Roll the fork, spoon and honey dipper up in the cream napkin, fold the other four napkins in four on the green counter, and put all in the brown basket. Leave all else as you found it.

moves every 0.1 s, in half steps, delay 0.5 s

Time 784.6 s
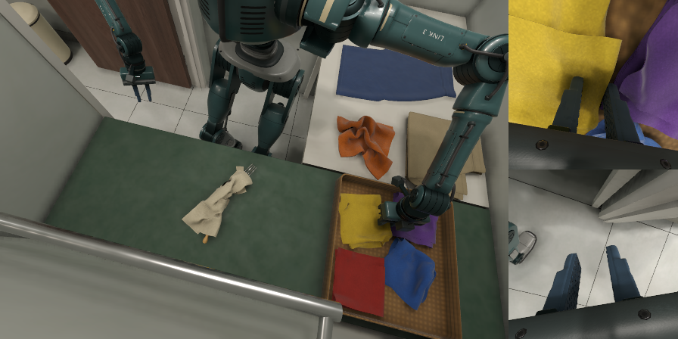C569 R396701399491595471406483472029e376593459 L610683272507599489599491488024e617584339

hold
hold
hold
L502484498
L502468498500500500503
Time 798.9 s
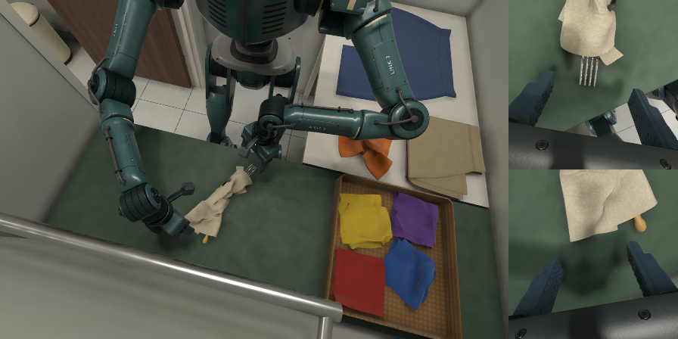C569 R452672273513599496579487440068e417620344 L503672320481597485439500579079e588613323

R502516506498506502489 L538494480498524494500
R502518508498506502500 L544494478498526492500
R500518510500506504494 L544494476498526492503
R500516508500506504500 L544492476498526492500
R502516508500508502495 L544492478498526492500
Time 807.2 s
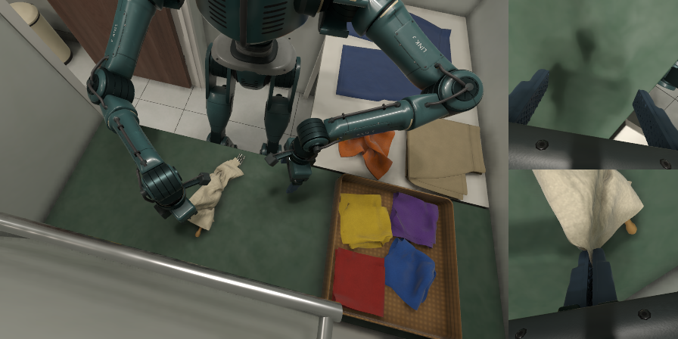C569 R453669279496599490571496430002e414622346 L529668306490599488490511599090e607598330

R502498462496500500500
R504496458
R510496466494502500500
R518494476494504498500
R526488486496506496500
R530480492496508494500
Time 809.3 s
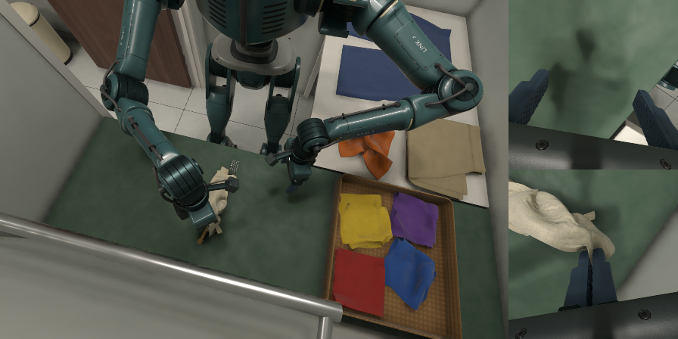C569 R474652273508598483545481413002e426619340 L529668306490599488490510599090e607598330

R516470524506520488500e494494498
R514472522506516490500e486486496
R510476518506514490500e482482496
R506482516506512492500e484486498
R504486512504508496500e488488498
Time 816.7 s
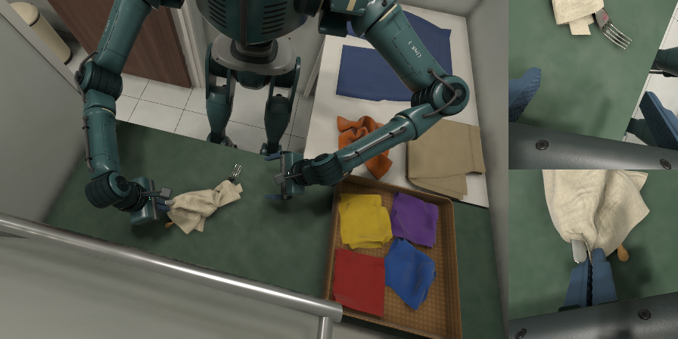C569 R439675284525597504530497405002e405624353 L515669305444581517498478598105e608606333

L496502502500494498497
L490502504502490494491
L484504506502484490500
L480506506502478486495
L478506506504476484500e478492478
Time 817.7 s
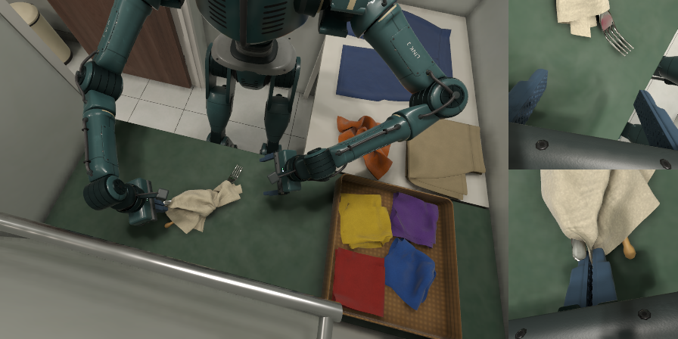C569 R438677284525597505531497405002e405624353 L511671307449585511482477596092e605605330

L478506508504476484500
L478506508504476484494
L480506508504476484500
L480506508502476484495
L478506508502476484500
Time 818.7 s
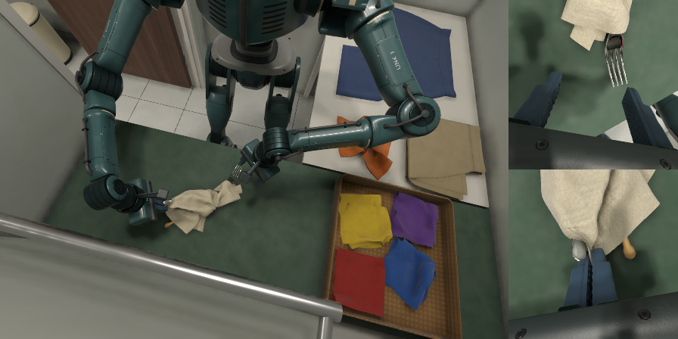C569 R438677284525597505531497405002e405624353 L499674311475597499436484576065e585607319

L480504508504478486500
L484504508502482488500
L488502506502486490500
L492502504502490494500
L496500502500496498500
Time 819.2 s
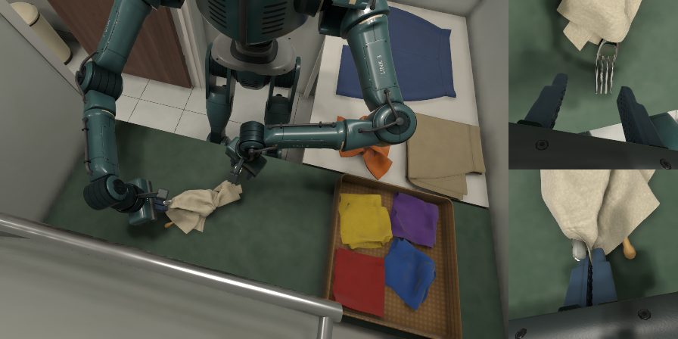C569 R438677284525597505531497405002e405624353 L493675314490600499420493559050e571608315

L500500500500500500497
L500500500500500500497
hold
hold
hold
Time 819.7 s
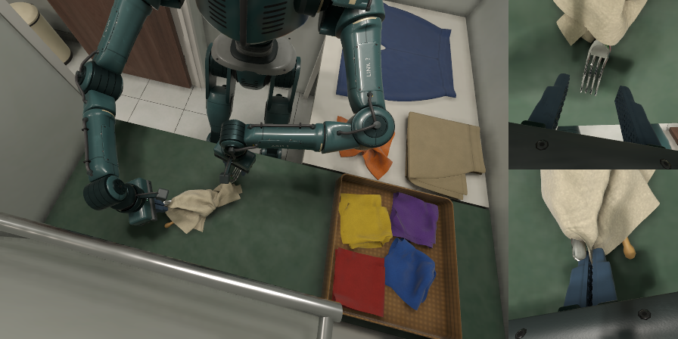C569 R438677284525597505531497405002e405624353 L490676315499600500412499547050e564609314

L498508498
L498516496500502500496
L498522494
L496526494500502500497
L496526496500502498500
L498522496500502498500
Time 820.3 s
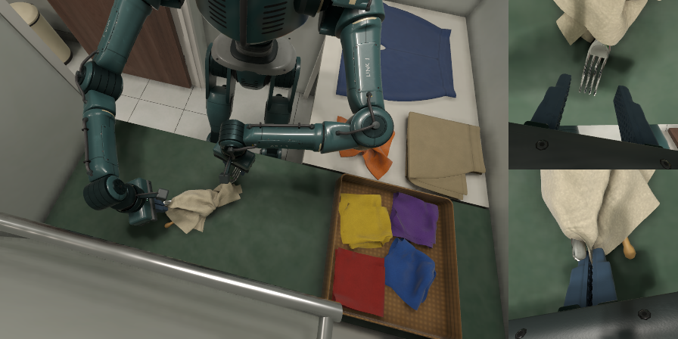C569 R438677284525597505531497405002e405624353 L490676315499600500412499547047e564610314

L500518498
L500516500
L500512500
L500508500
L500506500
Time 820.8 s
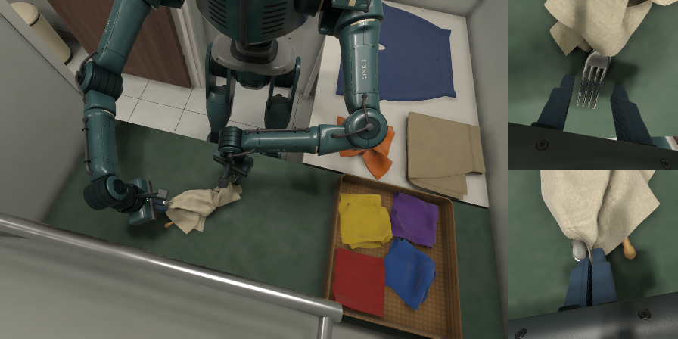C569 R438677284525597505531497405002e405624353 L489683314500600500412500548040e562613315

hold
L500502500
hold
hold
hold
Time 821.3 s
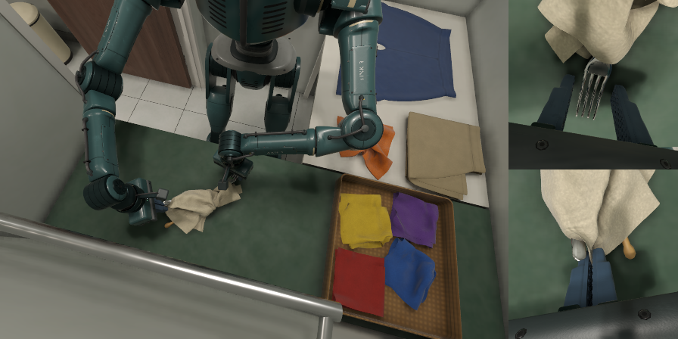C569 R438677284525597505531497405002e405624353 L489686314500600500413500549040e562614316

L500500500500500500496
hold
L500500500500500500496
L500500500500500500496
hold
L500500500500500500496
hold
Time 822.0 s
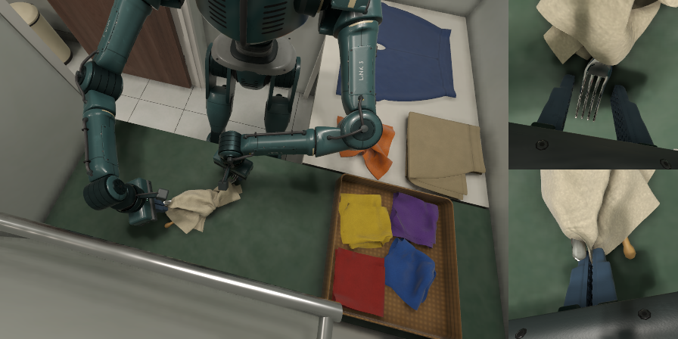C569 R438677284525597505531497405002e405624353 L489687314500600500413500549036e562614316

L500498500500500500496
hold
L500500500500500500496
hold
hold
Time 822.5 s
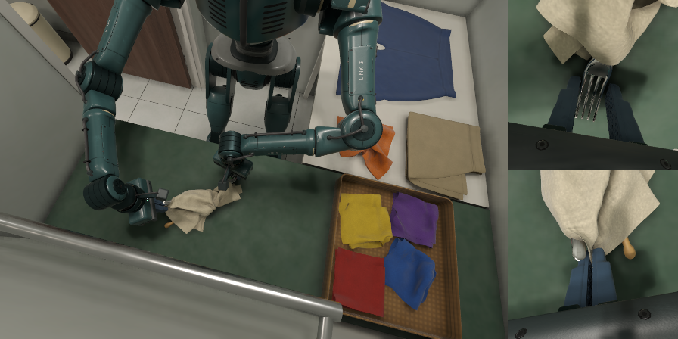C569 R438677284525597505531497405002e405624353 L489687314500600500413500549028e562614316

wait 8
L500498502
R498500498 L502496504
L504494506
R498500498 L506494508
R496500496 L506494510
R496500496 L506496510
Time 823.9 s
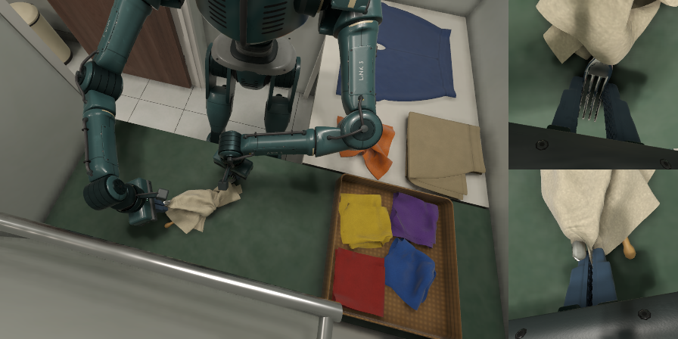C569 R438677284525597505531497405002e405624353 L489686314500600500413500549023e562614316

R498500496 L506496510
R496500496 L506498510e506494498
R496500496 L506498510
R494500496 L506498510
R494500496 L506500510
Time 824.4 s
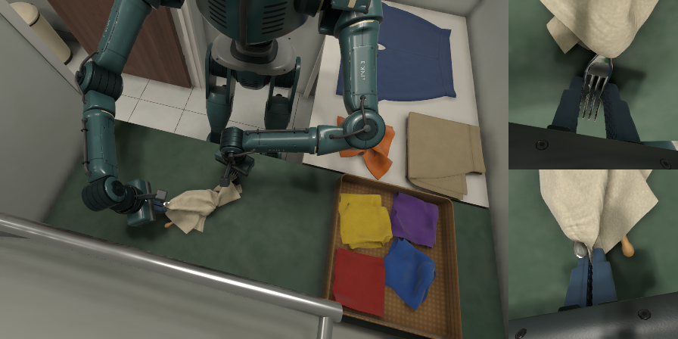C569 R437677283525597506531498405002e405624353 L490685316500600500413500549023e563614316

R496500496 L506500510
R496500496 L506500510
R494500494 L506500510
R494500494 L506500510
R496500494 L506500510
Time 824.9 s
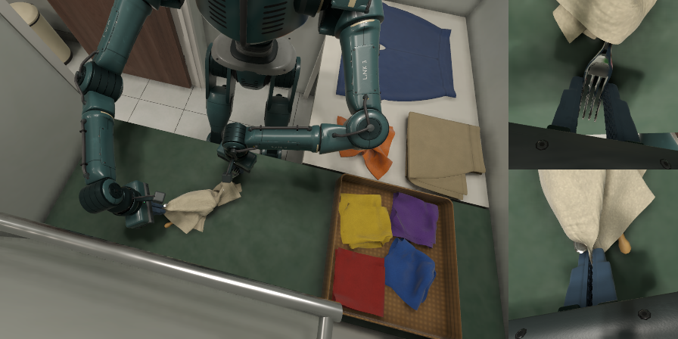C569 R436677282525597505531497405002e405623352 L492685319500600500413500549023e565613316

R494500494 L506500510
R494498494 L506498510
R494498492 L506498508
R494500492 L506500510
R492500494 L506500510
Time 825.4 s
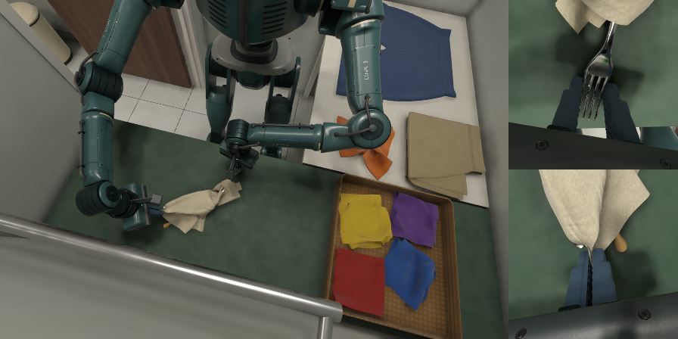C569 R435677281525597506531498405002e406623351 L493685322500600500413500549023e566614316

R492500494 L506498508
R492500492 L506498506
R492500492 L506500506
R490500492 L504500506
R490500492 L504498506
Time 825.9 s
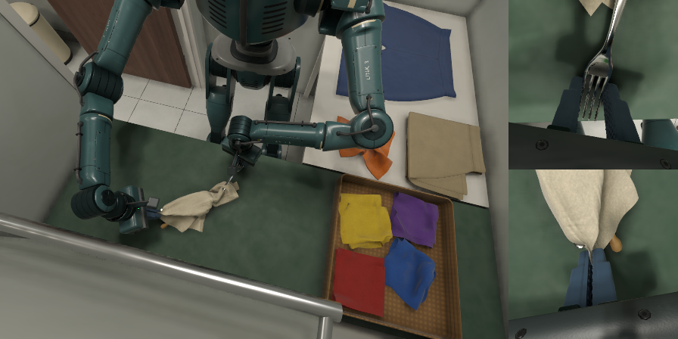C569 R433677279525597506531498405002e407621350 L495684324500600500413500549023e568614317

R490500492 L504498506
R492500494 L504500504498498502500
R490500494 L504500504
R488498494500500500500 L504500504
R488498494 L504500504
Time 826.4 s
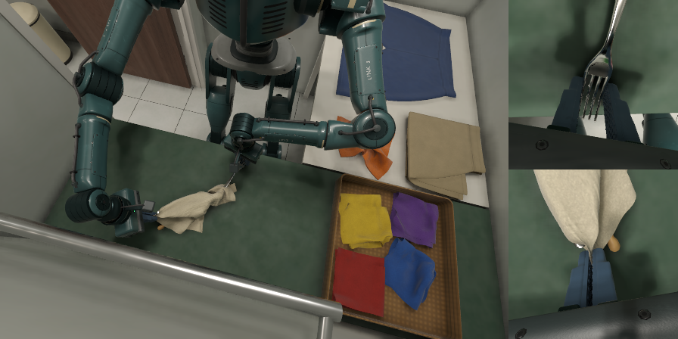C569 R430677277525597506531498405002e408620348 L496684326500600500413500549023e569614317

R490500494 L504500504
R490500494 L504500504
R488500494 L504500504
R486500492 L504500504
R486498492 L506500504
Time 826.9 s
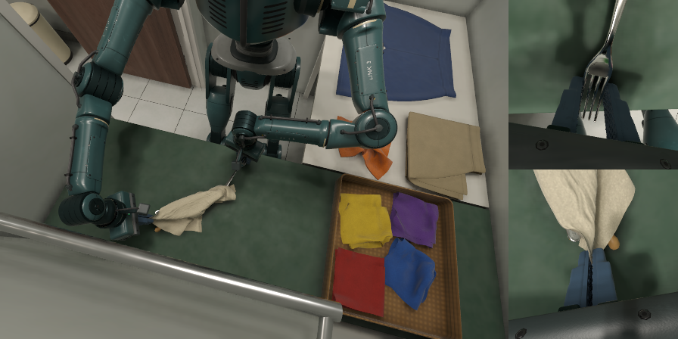C569 R428677275525597506531498405002e409618347 L497684327499600499413500549023e570614317

R488498494
R488500496
R488500494 L502500502
R488500494
R488498496 L504500502
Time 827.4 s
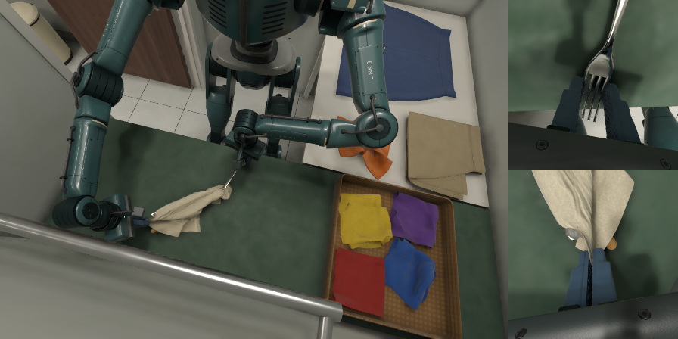C569 R425677274525597506531498405002e410617345 L498684328499600499413500549024e571614317

R486498496 L504500502502498498500
R488498494 L502500502
R492500496
hold
hold
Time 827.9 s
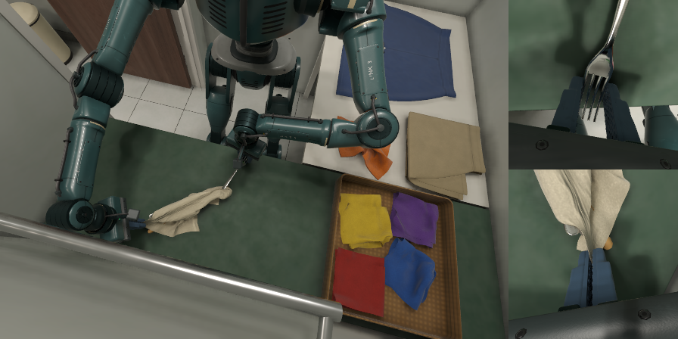C569 R423677272525597506531498405002e411615343 L498684328499600499413500549024e571614317

hold
L504500500500502500500
L508500498500504500500
L512500496500506500500
L512500494500508498500
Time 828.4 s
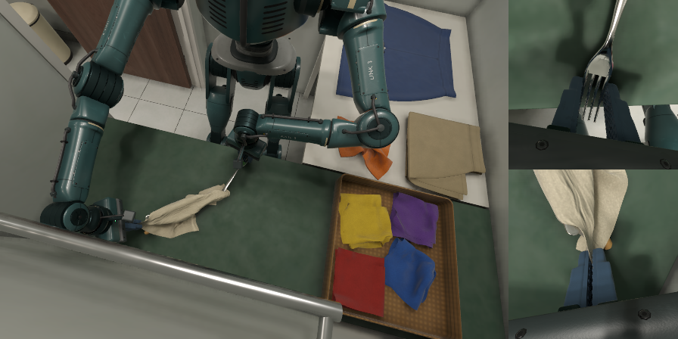C569 R421677272526597506531498405002e412614343 L498684328500600500413500549023e571614317

L512500494500508498500
L512500494502506500500
L510498494502508500500
L510498494500508500500
L510500494500508500500
L510500494500508500500
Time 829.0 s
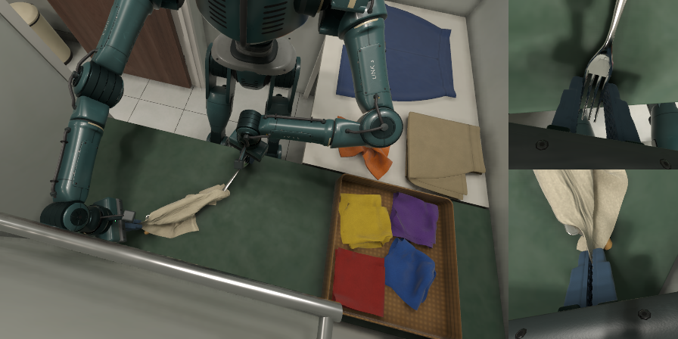C569 R421677272525597506531498405002e412614343 L500684327500600499416500554023e573613317

L510500492500508500500e506488498
L510500492500508500500
L510500492500508498500
L512500494500508498500
L510500494500508500500
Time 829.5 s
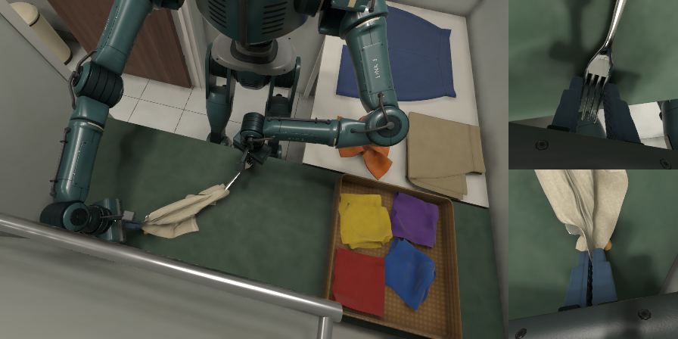C569 R421677272525597506531498405002e412614343 L503684325500600500421500561023e576612317

L510500494500508500500
L510500492500508500500
L510500492500508500500
L510500492500508500500
L510500492500508500500
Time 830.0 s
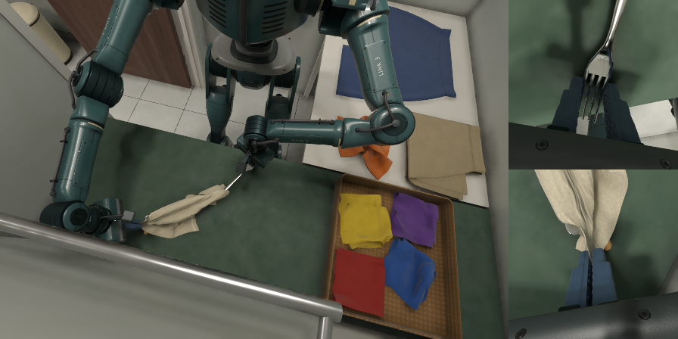C569 R421677272525597506531498405002e412614343 L505684323500600500426500568023e578609317

L510500492500508500500
L508500492500508498500
L508500492500508498500
L508500492500508500500
L510502492500508500500
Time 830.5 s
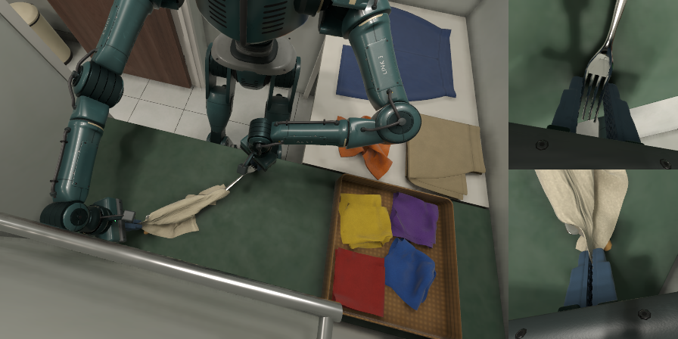C569 R421677272525597506531498405002e412614343 L507684321500600500432500574023e580608317

L510502492502508500500
L510500492502508500500
L508500490500506500500
L508500490500506500500
L508500490500508500500
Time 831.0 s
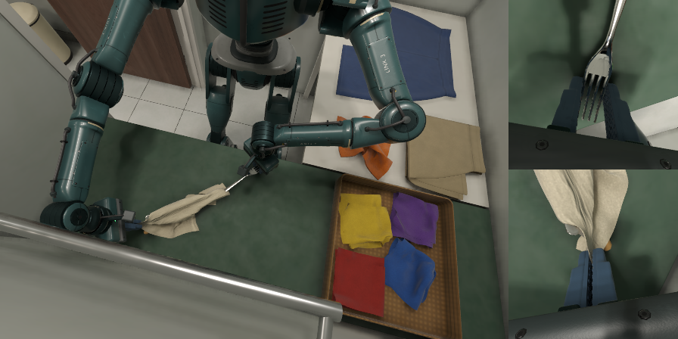C569 R421677272525597506531498405002e412614343 L509684319500600500438500579023e582607318

L508500492500508500500
L508500492500508498500
L508500492500508498500
L508500492500508500500
L510500492500510500500
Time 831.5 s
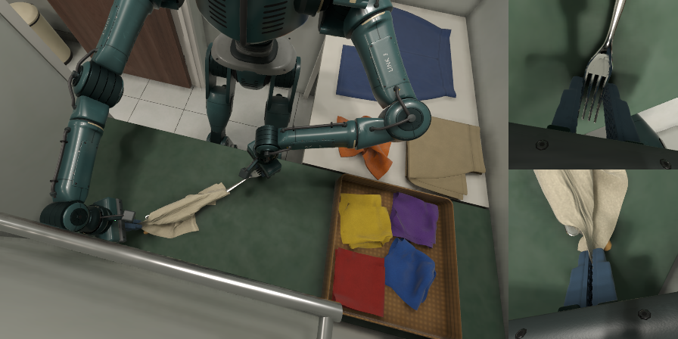C569 R421677272525597506531498405002e412614343 L512684316500600500444500583023e584606318

L512500494500508500500
L512500496500504500500
L512500498500502498500
L512500500
L510500502
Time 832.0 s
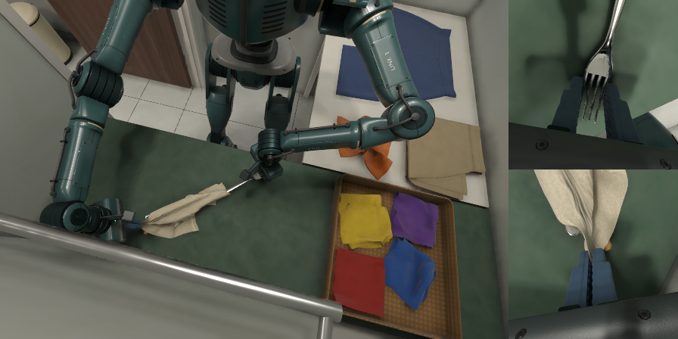C569 R421677272525597506531498405002e412614343 L513684314500600500451500587023e585605318

L510500504
L510500506
L508500506
L506500508
L506498508
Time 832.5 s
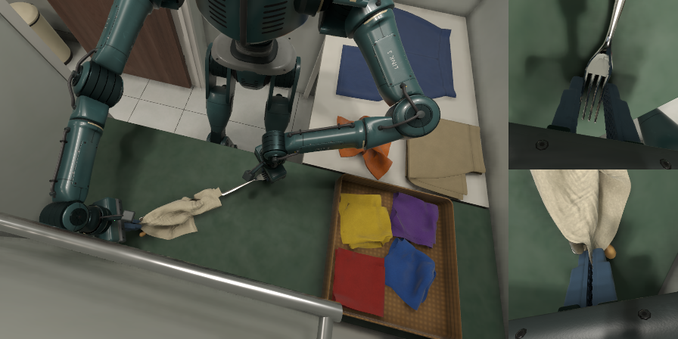C569 R421677272525597506531498405002e412614343 L517684313501600500454500589023e587604319

L506498508
L504500506
hold
hold
hold
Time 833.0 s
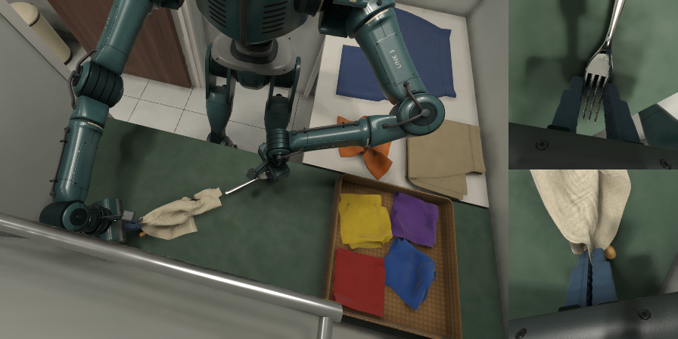C569 R421677272525597506531498405002e412614343 L519684315501600500454500589023e590604320

R498500504500502500500 L508496498500496500500
R498500508500502502500 L516492496502488500500
R496502514500504502500 L526488492502480500500e524486508
R494502518498506504500 L532488488502474500500
R494500520498506504500 L536488486504472498500
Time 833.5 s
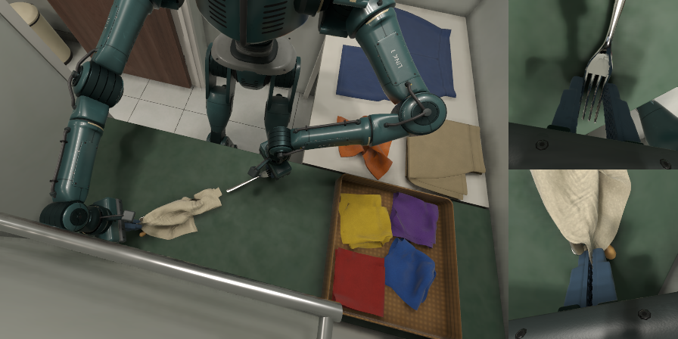C569 R421677272525597506531498405002e412614343 L520684316501600500454500589023e590604320

R494500520500506502500 L538490486504472498500
R496502520500506502500 L540492486504472498500
R496502522498506504500 L540496486504472498500
R498504524498506504500 L542498484502474498500
R498504524500508502500 L544500482502474498500
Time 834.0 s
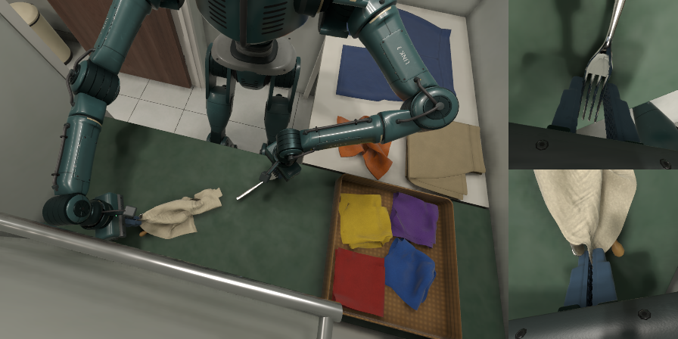C569 R420677275523597503527497404002e406618348 L527681313501600502438499578023e597601323

R498504526500508502500 L548504478504474496500
R500504526500508502500 L552506474506476496500
R500504526500510502500 L552508474504476496500
R500506526500510502500 L550508474504476496500e516490512
R500506524500510502500 L544510478504476494500
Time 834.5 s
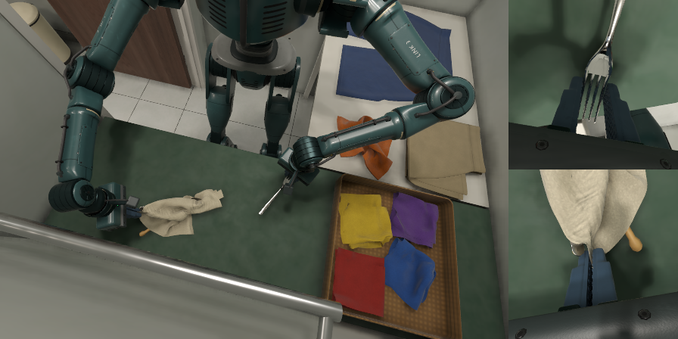C569 R419678281520598501521496402002e400622355 L538680309501600506420498560023e605600328

R500504522500508500500 L538510482504476494500
R500504518502506500500 L526512490504480496500
R500504512502506502500 L516512494502488498500
R500504508 L510512496500494500500
R500502506500500500500 L506512498
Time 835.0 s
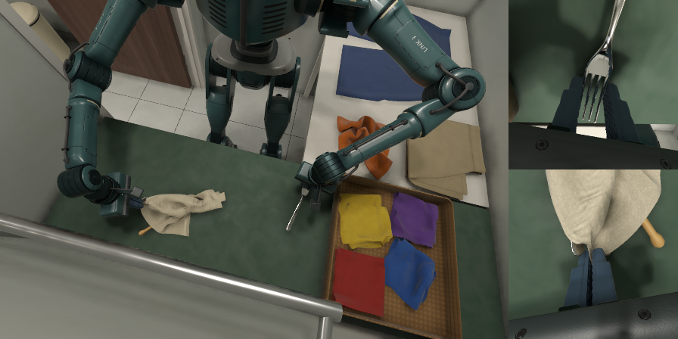C569 R419679288517598498512496401002e395625363 L552682302503599511408499540023e609598332

R502502504 L502510500
L500506500
R500500500 L500504500
hold
hold
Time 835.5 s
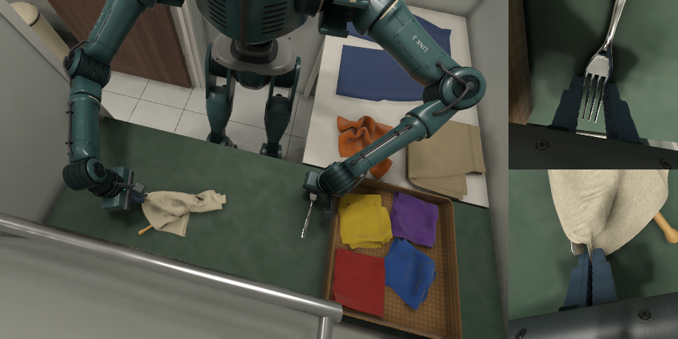C569 R419680292517599498509497400002e393626365 L556685301503599513404499529024e610599333

hold
L500500500502500500514
hold
L500500500500500500500
hold
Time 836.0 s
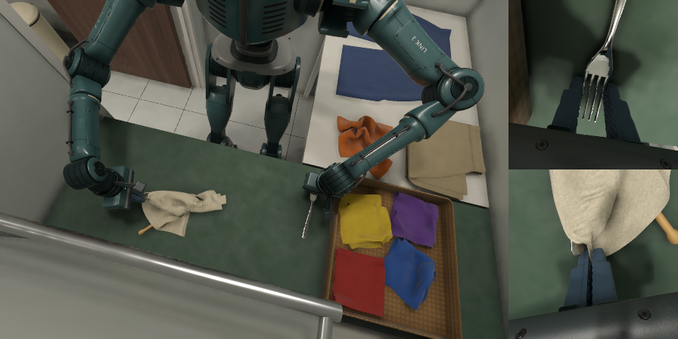C569 R419680292517599498509497400002e393626366 L556686300503599513404499530023e610599333

hold
hold
hold
L500490500500502500500
L500480500500504500503
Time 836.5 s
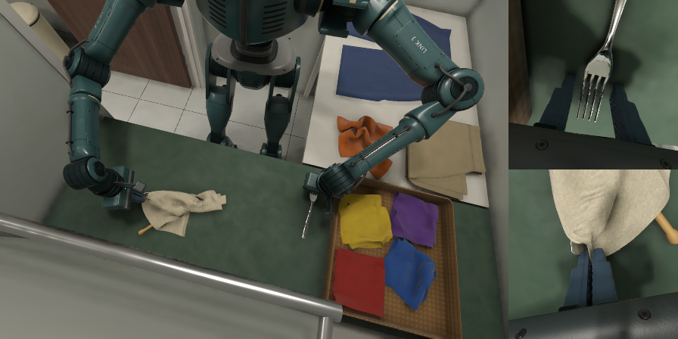C569 R419680292517599498509497400002e393626366 L556686301503599513404499530037e610600333

L500468500500506500500
L498462500500508500505
L498460498500510500500
L498466498500510502506
L494472498500514502500
L488474498498520502506
L480476498498524502500
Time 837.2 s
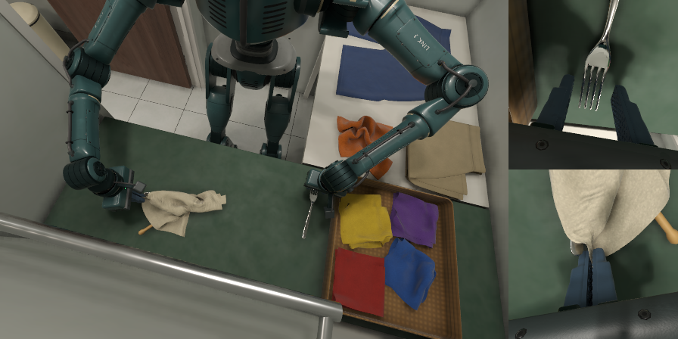C569 R419680292517599498509497400002e393626366 L556680301504599513406499534042e611597333

L474478496496524502507
L466480496496524504500e486488484
L460480496498524504506
L454480494498524502500
L446482495498524502506
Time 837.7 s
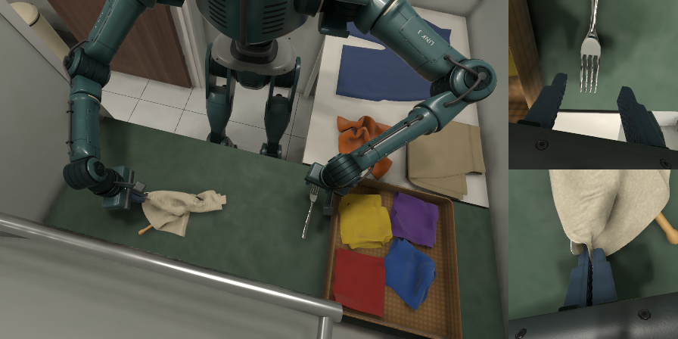C569 R419680292517599498509497400002e393626366 L554672300504599511412498548054e611595333

L438482493496524504500
L432484493496522504507
L424484493496522502500
L420486493498524502506
L414488493498524502500e434498465
